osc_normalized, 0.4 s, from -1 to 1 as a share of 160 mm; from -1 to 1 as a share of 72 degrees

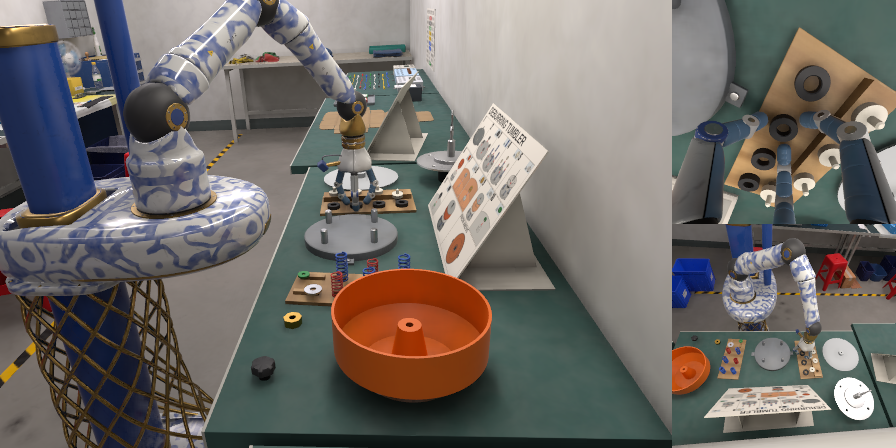R 392 360 23, 1 -1 -100, 0 100 -1, 42, tips 0 -30 147, 25 14 147, -25 15 146. Base. Camera 454 -873 506, -9 91 -40, 100 7 -6

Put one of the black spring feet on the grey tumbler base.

[0.000, 0.002, -0.005, 0.000, 0.000, 0.000, 0.51, 0.000, 0.033, -0.001, -0.029, -0.019, -0.006, 0.031, -0.020, -0.004, 0.000, 0.000, 0.000]
